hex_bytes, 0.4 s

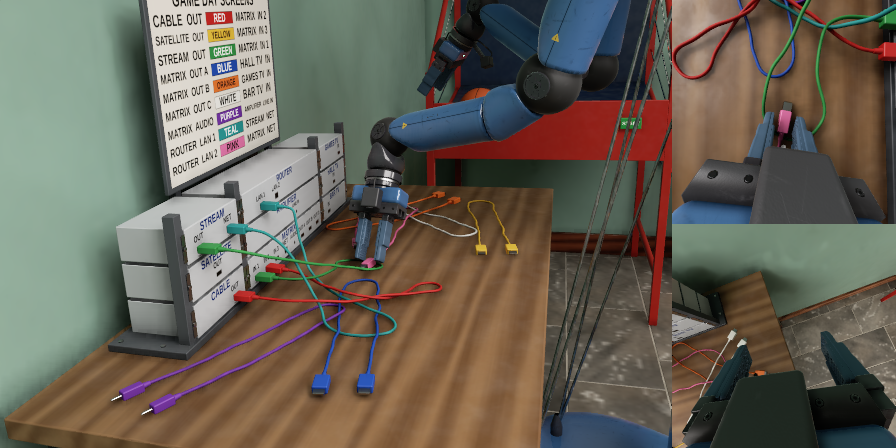R 229 193 1712, -51 82 27, 47 0 88, 94. L 38 423 1148, -22 87 -45, -89 0 46, 27. Base. Camera 446, -2 30 95, 100 6 0

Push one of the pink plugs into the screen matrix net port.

8008008008008008000007FE800809800800800FFF800800800
